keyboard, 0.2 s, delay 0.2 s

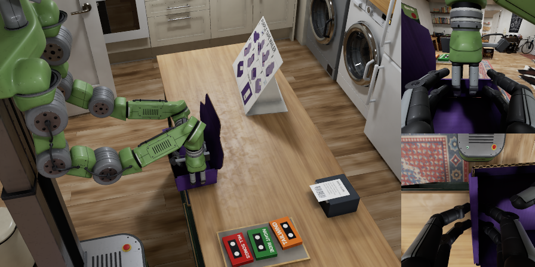R -80 1200 1107, -1 100 0, -21 0 98, 3, tips 18 0 143, 18 19 144, -18 20 144, -18 1 144. L -98 1138 1163, 20 17 -96, -98 -1 -21, 69, tips 19 42 147, 18 -43 147, -18 -46 147, -18 37 146. Base. Camera 2112, -4 66 75, 100 5 0

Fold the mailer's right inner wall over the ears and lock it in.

R> x3 L> a5 r1 w25 x34 thumb 0 -4 0 index 0 4 0 middle 0 7 0
